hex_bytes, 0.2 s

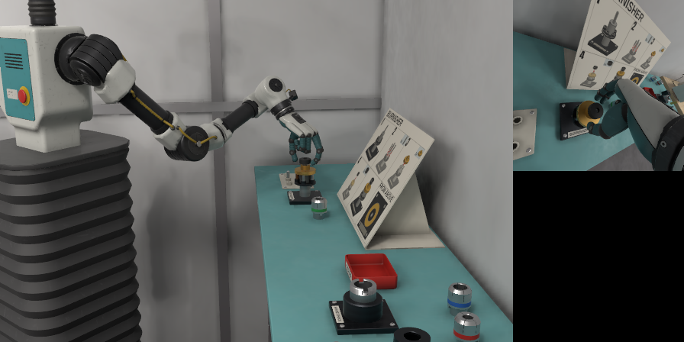R 133 453 1761, 0 100 0, 84 0 -54, 48, tips 15 15 124, 23 78 125, 6 78 125, -10 40 66, -22 39 60. Base. Camera 578, 0 27 96, 100 2 0

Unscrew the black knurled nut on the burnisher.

800800800800800800BCA7FF89B8008037658048007727FF800800800800800800800800800
